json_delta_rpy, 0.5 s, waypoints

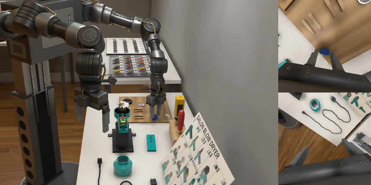R 671 -369 349, 0 0 -100, 100 -5 0, 110. L 539 283 44, 0 0 -100, 22 97 0, 40. Base. Camera 1304 -1054 900, -50 76 -43, 83 56 2

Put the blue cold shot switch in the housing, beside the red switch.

{"right": {"position": {"x": -0.4, "y": 0.1, "z": 0.2}}, "left": {"position": {"x": 0.3, "y": 0.0, "z": -4.5}, "rotation": {"roll": 0.0, "pitch": -0.1, "yaw": 0.0}, "grip": 0.33}, "base": {"forward": 0.1, "left": 0.0, "turn_left": 0.0}}
